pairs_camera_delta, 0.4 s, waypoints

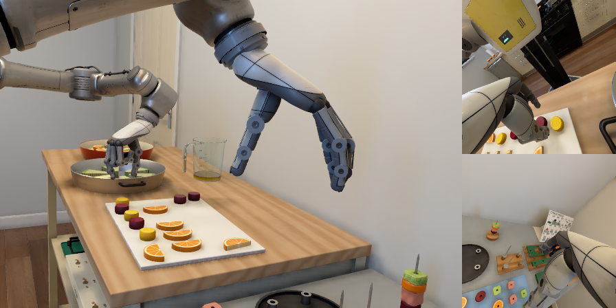R 69 21 518, -7 98 19, 96 11 -25, 104, tips 9 -10 133, 25 112 135, 7 113 135, -11 113 131. L -291 50 1130, -3 99 16, 72 -9 69, 27, tips 14 -21 134, 16 -80 135, 7 -47 80, -11 -43 71. Base. Camera 385, 7 -98 -19

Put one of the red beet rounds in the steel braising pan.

R: position x=+0 y=+0 z=+0 | L: position x=+9 y=+32 z=-44 rotation rx=+1.9 ry=-3.6 rz=+1.3 grip=-1 thumb thumb_x=+0 thumb_y=+0 thumb_z=+0 index index_x=+0 index_y=+0 index_z=+0 middle middle_x=+0 middle_y=+0 middle_z=+0 ring ring_x=+0 ring_y=+0 ring_z=+0 | base forward=+0 left=+0 turn_left=+0.0
